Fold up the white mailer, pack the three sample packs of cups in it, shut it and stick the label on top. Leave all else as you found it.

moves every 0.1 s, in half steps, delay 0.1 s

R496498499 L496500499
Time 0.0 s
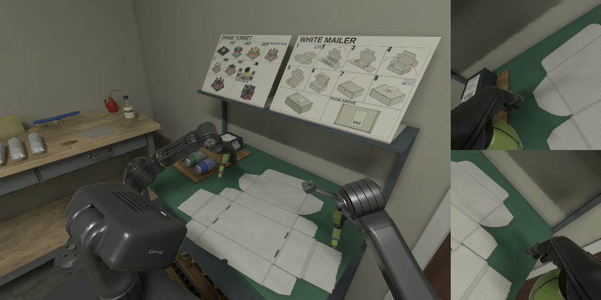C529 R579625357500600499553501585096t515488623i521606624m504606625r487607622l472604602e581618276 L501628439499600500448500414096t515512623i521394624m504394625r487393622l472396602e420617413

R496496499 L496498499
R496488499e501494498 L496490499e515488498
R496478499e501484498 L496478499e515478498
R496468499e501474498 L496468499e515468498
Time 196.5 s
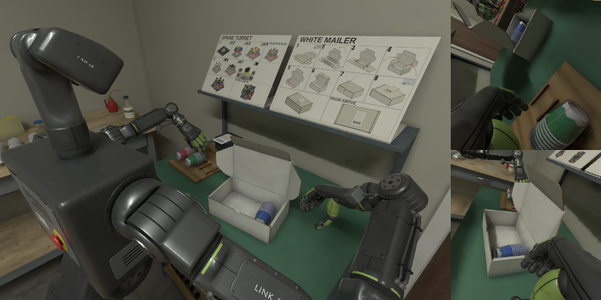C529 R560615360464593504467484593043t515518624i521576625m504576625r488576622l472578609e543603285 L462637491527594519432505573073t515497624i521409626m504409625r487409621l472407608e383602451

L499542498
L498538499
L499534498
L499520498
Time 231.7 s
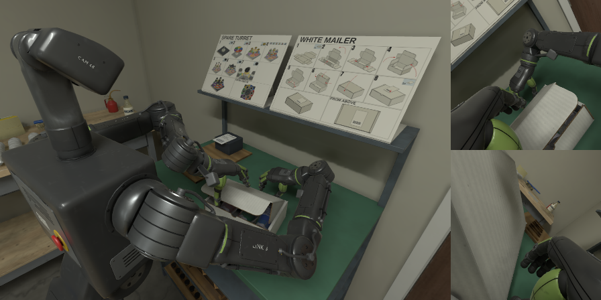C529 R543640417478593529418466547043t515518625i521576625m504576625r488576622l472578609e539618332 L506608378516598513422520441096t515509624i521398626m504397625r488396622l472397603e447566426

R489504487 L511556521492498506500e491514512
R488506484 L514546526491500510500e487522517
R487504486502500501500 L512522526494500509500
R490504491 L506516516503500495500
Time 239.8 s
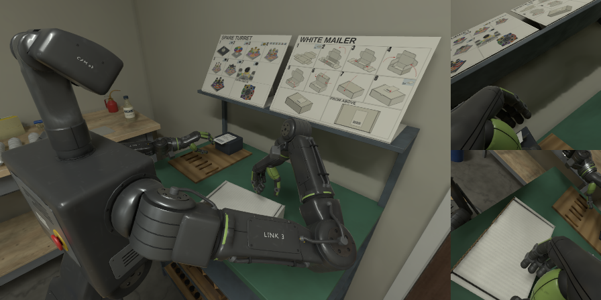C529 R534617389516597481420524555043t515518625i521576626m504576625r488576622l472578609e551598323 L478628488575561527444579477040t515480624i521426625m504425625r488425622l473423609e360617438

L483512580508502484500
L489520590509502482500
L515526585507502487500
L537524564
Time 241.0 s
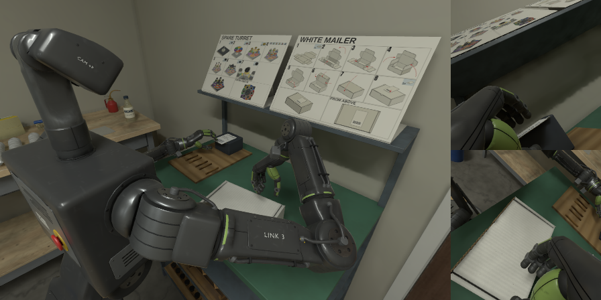C529 R535617390516597481420524555043t515518625i521576626m504576625r488576622l472578609e551598323 L481635510582550529453587483040t515480624i521426625m504425625r488425622l473423609e386628434

hold
hold
L498498499
hold
L508498508
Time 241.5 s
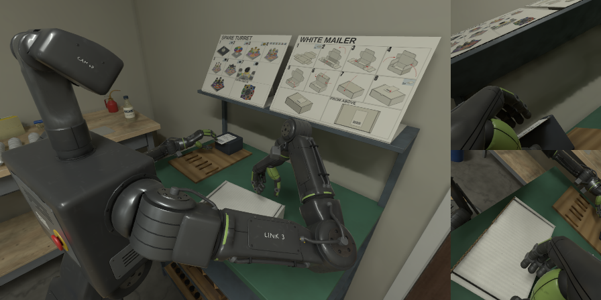C529 R535617389516597481420524555043t515518625i521576626m504576625r488576622l472578609e551598323 L481635510582550529453587483040t515480624i521426625m504425625r488425622l473423609e386628435

L522498520
L530496529
L532496529
L522496518
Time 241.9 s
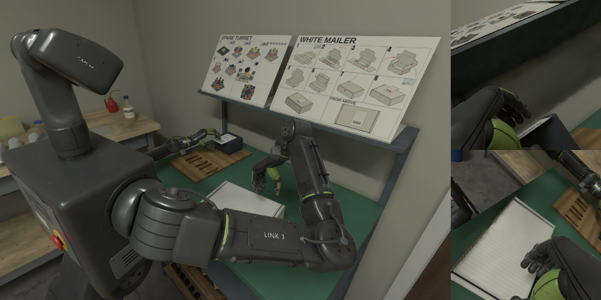C529 R535617390516597480420524555043t515518625i521576626m504576625r488576622l472578609e551598323 L487635516582550529453587483040t515480624i521426625m504425625r488425622l473423609e397622438

hold
R497498497
hold
hold
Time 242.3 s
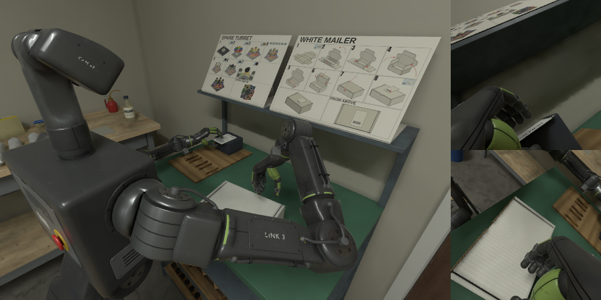C529 R534617389516597481420524555043t515518625i521576626m504576625r488576622l472578609e551598323 L488635517582550529453587483040t515480624i521426625m504425625r488425622l473423609e399621439

hold
hold
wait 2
Lt500495500i500504500m500505500r500505500l500505500
hold
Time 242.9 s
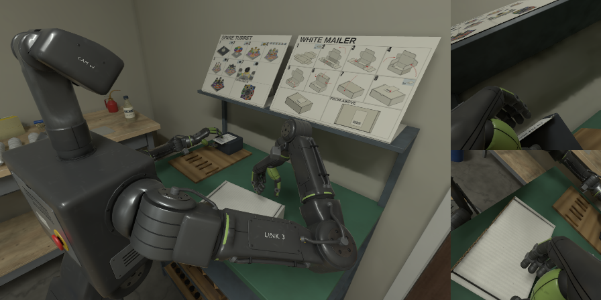C529 R535617389516597481420524555043t515518625i521576626m504576625r488576622l472578609e551598323 L488635517582550529453587483040t515480624i521426625m504426625r488426622l473424609e399621439

Li500504500m500505500r500505500l500505500
Lt500496500i500504500m500505500r500505500l500505500
Lt500496500i500504500m500505500r500505500l500505500
Li500504500m500505500r500505500l500505500
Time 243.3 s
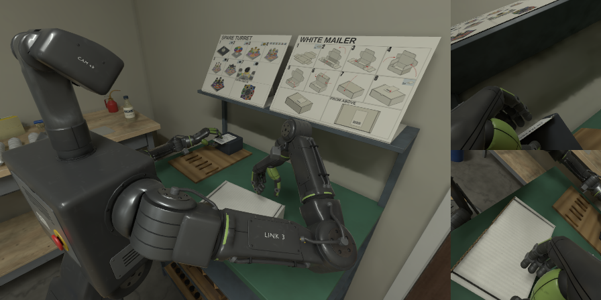C529 R535617389516597481420524555043t515518625i521576626m504576625r488576622l472578609e551598323 L488635517582550529453587483027t515474624i521431625m504433625r488433622l473431609e399621439

Lt500496500i500504500m500505500r500505500l500505500
Lt500496500i500504500m500505500r500505500l500505500
Lt499496500i500504500m500505500r500505500l500505500
Lt499496500i500504500m500505500r500505500l500505500
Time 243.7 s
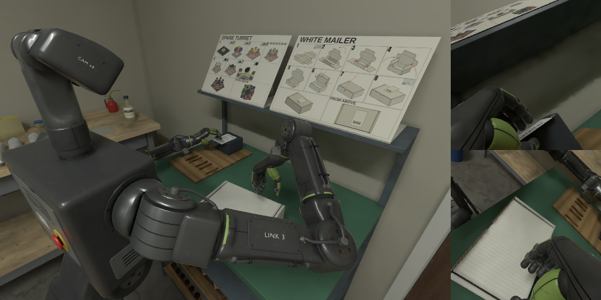C529 R535617389516597481420524555043t515518625i521576626m504576625r488576622l472578609e551598323 L488635517582550529453587483017t516470624i521436625m504439625r488439622l473437609e399621439

Lt500496500i500504500m500505500r500505500l500505500
Lt500495500i500504500m500506500r500505500l500505500
Lt500495500i500504500m500506500r500505500l500505500
Lt500495500i500505500m500505500r500505500l500505500
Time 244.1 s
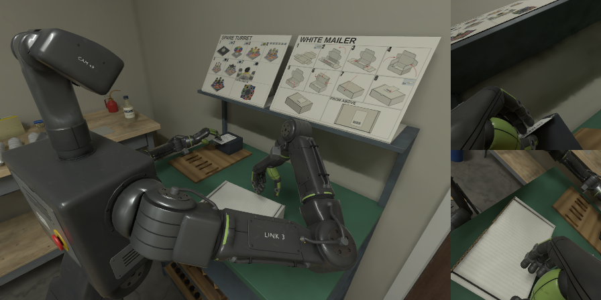C529 R535617389516597481420524555043t515518625i521576626m504576625r488576622l472578609e551598323 L488635517582550529453587483006t515465624i521441625m504445626r488445622l473443609e399621439

Lt500495500i500505500m500501499
Lt500494500i500505500
Lt500498500i500504500m501503499l500501500
Lt501492497i499503498m501506498r500502499l500503500
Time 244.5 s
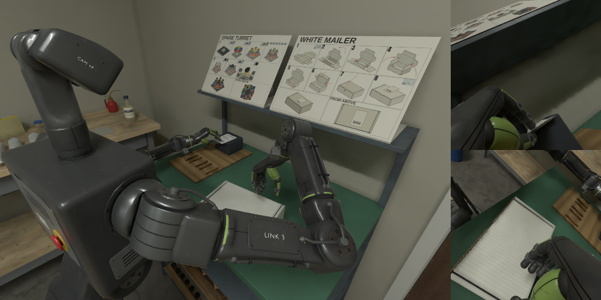C529 R535617389516597481420524555043t515518625i521576626m504576625r488576622l472578609e551598323 L488635517582550529453587483001t515462625i521446626m504445626r488448622l473447609e398621439

Lt501486494i499506496m501507497r500503498
L499500498t502482493i499508496m500507497r500504498
Lt501486494m500508497
hold
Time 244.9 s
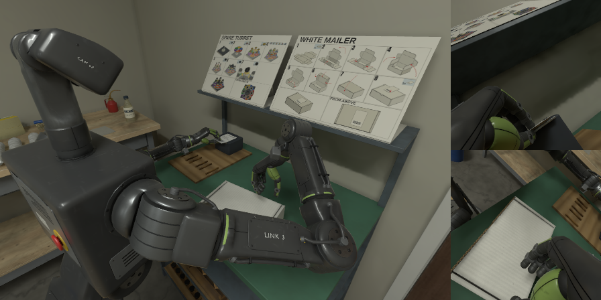C529 R535617389516597481420524555043t515518625i521576626m504576625r488576622l472578609e551598323 L488634517582550529453587483000t515458624i521446625m504447626r487449621l473450609e399621439

hold
L493496494
L489486489
L480464482499500502500
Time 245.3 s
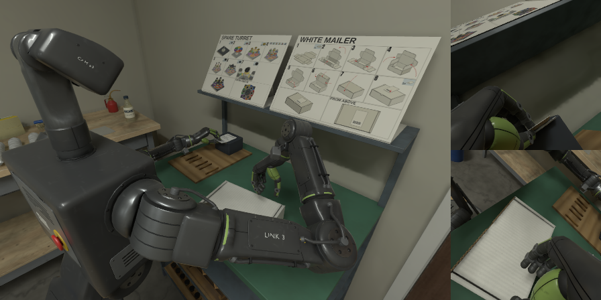C529 R535617390516597481420524555043t515518625i521576626m504576625r488576622l472578609e551598323 L488634517582550529453587483000t515459624i521446625m504448626r487450621l473450609e397622439

L473442476e447510498
L466428470
L467426462
L479442447500498500500i500509496
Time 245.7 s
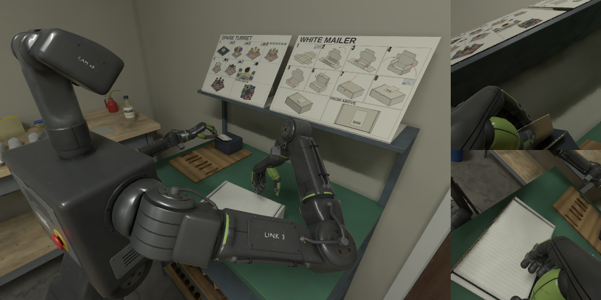C529 R534617389516597481420524555043t515518625i521576626m504576625r488576622l472578609e551598322 L482622512581551529452586483000t515458623i521446625m504449626r488452620l473450609e381623439

L494460428
L511472410501498498500
L522482400501496498500
L526488395500496500500
